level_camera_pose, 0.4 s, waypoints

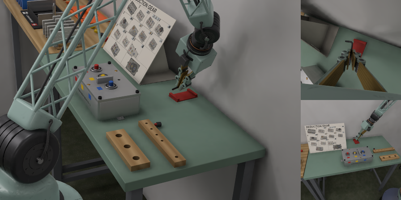R 164 805 1695, -15 86 49, 62 47 -63, 5. Base. Camera 869, 2 46 89, 100 -5 0
R541701674485586549562547437005 B500500500

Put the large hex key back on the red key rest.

R546705671491587548545546424000
